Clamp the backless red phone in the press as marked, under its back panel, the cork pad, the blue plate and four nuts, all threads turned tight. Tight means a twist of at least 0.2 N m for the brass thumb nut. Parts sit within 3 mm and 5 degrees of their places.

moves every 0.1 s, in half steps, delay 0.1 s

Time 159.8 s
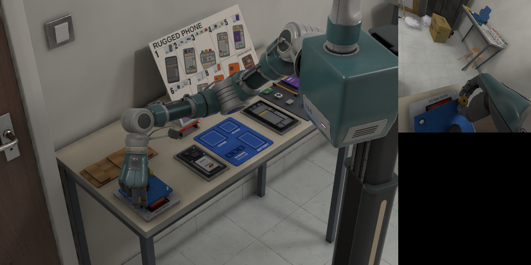C537 R454783558500600500483500402018t514529624i523560625m505563625r490543556l478542551e518746630

R500500500500596502500e560540489
R500500500502596502500
R500498500502590500500
R500496502500558500500
R502492502
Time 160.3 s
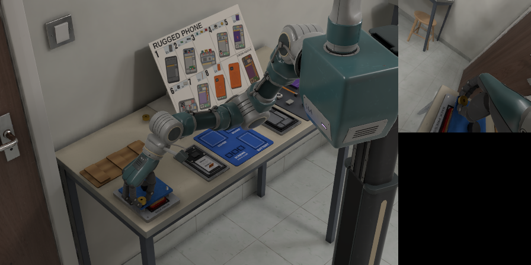C537 R453784558501600500416500446018t515529624i524561625m505564625r490543556l478542551e533757625

R502490502
Rt499510497
R502490500502500502500
hold
hold
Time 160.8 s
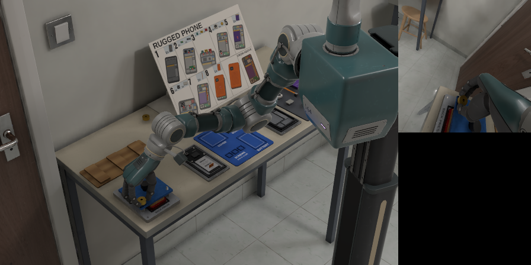C537 R453783558500600500413500450018t515530624i524562626m506565625r490543556l478542551e534758623

hold
R500494502500494500500t499504499i500497499m500496498
R499496504500490500500t500499500i500499500m500499500
R499496504500482502500i500501500m500501500
R499496504500470502500t500498500i499502500m500502500
R500498500502438500500t499498500m500502500e463468537
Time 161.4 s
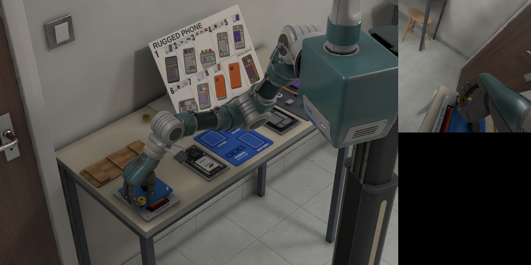C537 R453783559500600500417500444021t516529624i525564626m506566626r490543556l478542551e533757625

R500500498502406498500t500497500i499502500m500503500
R500500498500390498500t500496500i500506499m500504500r500498504l500499503e431450524
R502498500498386500500i500507499
R502496498496386499500i500505499r500498507l501498506
R502494498496388499500t500499500i500501500r500500504l500499503
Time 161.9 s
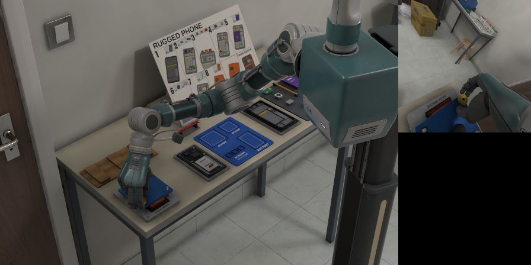C537 R453784559500600502492502400031t515524624i524571625m506570626r490541559l478541553e515744630

R503496497497388497500i500499500r500500504l500500503
R503496497498394498500i500498500m501500499r500500502l500500502
R500494498498426500500r500500502
R502496498500464500500r500500502
R504498501500488500500l501500501
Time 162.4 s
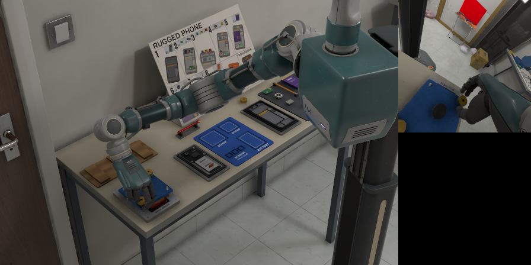C537 R453783559500600500566500425031t515524624i524571625m506571625r490541564l478540558e502738619

R502498500500496500500r500499501
Rr500499501
Rl500499501
hold
hold
